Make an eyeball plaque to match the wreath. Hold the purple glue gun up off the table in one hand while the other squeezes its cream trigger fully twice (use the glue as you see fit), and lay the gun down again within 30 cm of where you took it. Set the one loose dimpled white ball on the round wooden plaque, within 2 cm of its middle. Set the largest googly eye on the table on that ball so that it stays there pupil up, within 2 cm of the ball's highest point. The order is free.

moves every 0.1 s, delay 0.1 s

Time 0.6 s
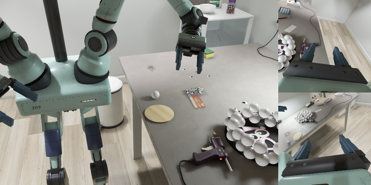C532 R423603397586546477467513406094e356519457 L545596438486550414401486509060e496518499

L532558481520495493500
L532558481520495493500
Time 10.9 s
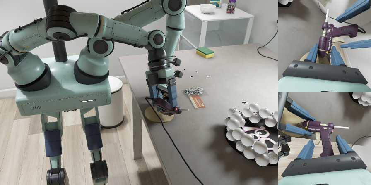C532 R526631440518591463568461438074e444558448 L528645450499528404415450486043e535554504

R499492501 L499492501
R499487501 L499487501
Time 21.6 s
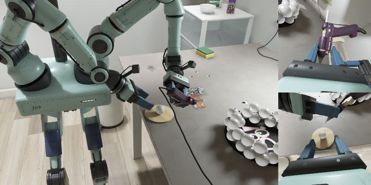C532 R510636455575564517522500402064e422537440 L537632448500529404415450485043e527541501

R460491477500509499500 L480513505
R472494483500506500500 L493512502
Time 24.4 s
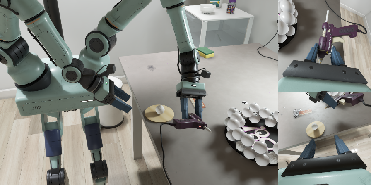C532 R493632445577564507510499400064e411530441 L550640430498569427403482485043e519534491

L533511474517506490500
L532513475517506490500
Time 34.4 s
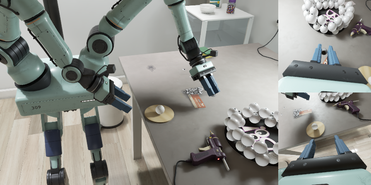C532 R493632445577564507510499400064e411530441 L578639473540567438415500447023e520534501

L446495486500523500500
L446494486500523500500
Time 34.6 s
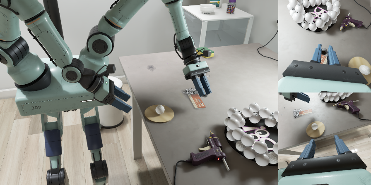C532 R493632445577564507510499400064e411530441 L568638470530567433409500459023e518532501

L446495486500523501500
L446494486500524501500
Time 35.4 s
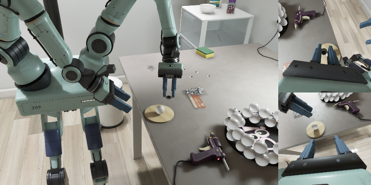C532 R493632445577564507510499400064e411530441 L529634461489568427401500515023e509525499

L484518496500507501500e516511502
Re498501498 L494513498
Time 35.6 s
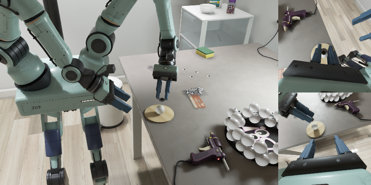C532 R493632445577564507510499400064e411530441 L524637460482567428403500523023e510525498

hold
hold
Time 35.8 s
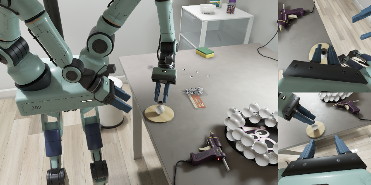C532 R493632445577564507510499400064e411530441 L523639459481567428403499525023e513527499

hold
hold
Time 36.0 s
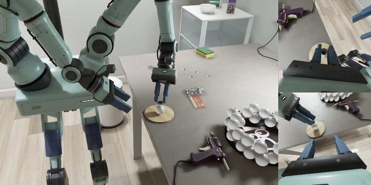C532 R493632445577564507510499400064e410530441 L523639459482567428403500525023e513528499

hold
L500506501
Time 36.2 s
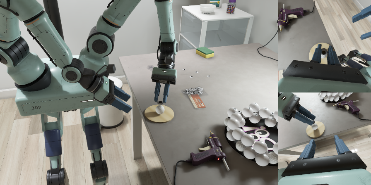C532 R493632445577564507510499400064e410530441 L523639459482567428403500524023e513528499

L500511502
L501512502
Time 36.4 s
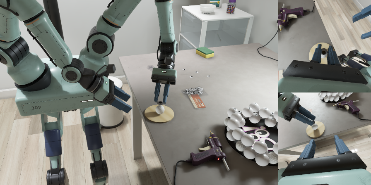C532 R493632445577564507510499400064e410530441 L523640459482567428403500525023e513528499

L501509501
hold
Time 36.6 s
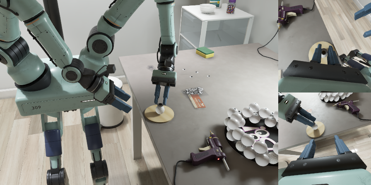C532 R493632445577564507510499400064e410530441 L523642460482567428403500524023e515530499

hold
hold
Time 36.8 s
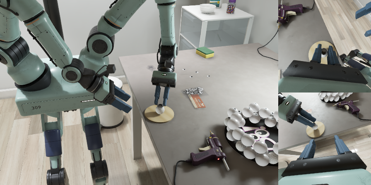C532 R493632445577564507510499400064e410530441 L523643460482567428403500524023e516531499

hold
L500500500500500500537
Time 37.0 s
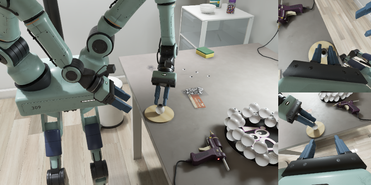C532 R493632445577564507510499400064e410530441 L523643460482567428403500524023e516531499

hold
hold
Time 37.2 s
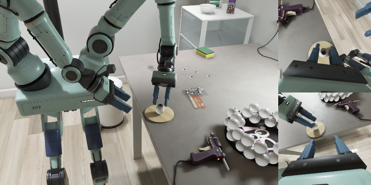C532 R493632445577564507510499400064e410530441 L523643460482567428403500524049e516531499

hold
L500498501
L501489503
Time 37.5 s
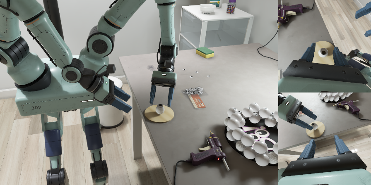C532 R493632445577564507510499400064e410530441 L523643460482567428403500524060e516531499

L502476507
L504463516
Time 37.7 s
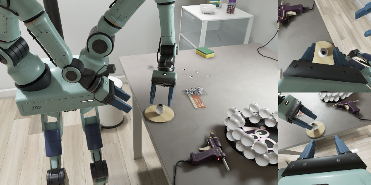C532 R493632445577564507510499400064e410530441 L523642460482567428403500524060e515530499

L506455525
L509455535
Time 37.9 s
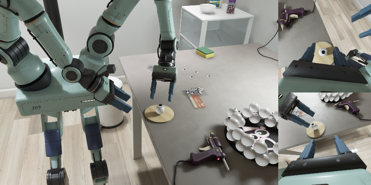C532 R493632445577564507510499400064e410530441 L524636462482567428403500524060e510526499

L510459540
L510468539
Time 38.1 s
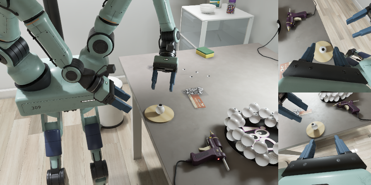C532 R493632445577564507510499400064e410530441 L525627468482568428403500524060e503521500

L508476532499501500500
L505486520
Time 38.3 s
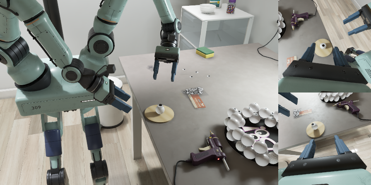C532 R493632445577564507510499400064e410530441 L527621475482568428403500524060e499519500

hold
hold
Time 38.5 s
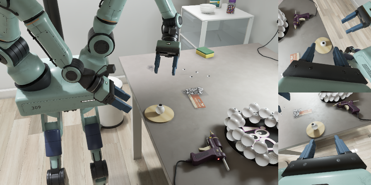C532 R493632445577564507510499400064e410530441 L528618480482567428403500525060e498519501

hold
hold
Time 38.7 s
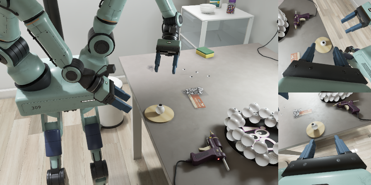C532 R493632445577564507510499400064e410530441 L528617480482567428403500525060e498519501

hold
hold
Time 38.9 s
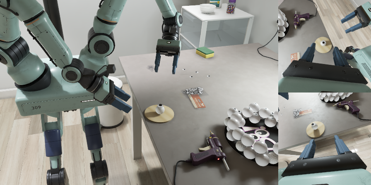C532 R493632445577564507510499400064e410530441 L528617480482567428403500525060e498519501

hold
hold
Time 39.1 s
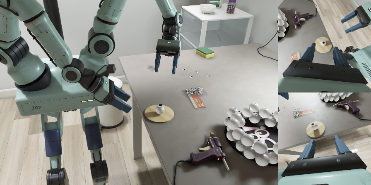C532 R493632445577564507510499400064e410530441 L528617480482567428403500525060e498519501

hold
hold
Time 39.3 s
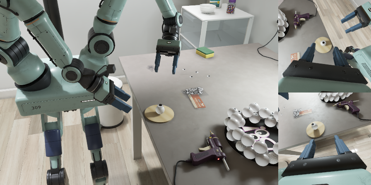C532 R493632445577564507510499400064e410530441 L528617480482567428403500525060e498519501

done
